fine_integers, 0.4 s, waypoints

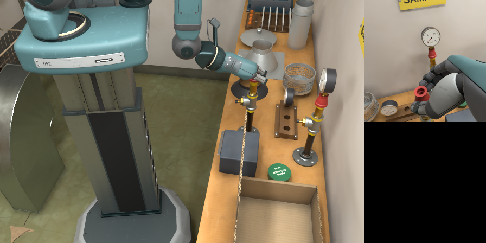R 29 494 260, -53 52 -67, 71 70 -2, 33, tips 15 22 125, 21 68 126, 5 71 125. Base. Camera 832 285 862, -72 -1 -70, 4 100 -5
2852,49418,26013,-9156,-21524,-3809,3254,1495,2189,12454,2130,6830,12551,463,7057,12532,0,0,0

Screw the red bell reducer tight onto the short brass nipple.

2863,49427,26042,-9151,-21519,-3813,5125,1495,1389,12454,2129,7941,12527,465,8002,12523,1,0,6
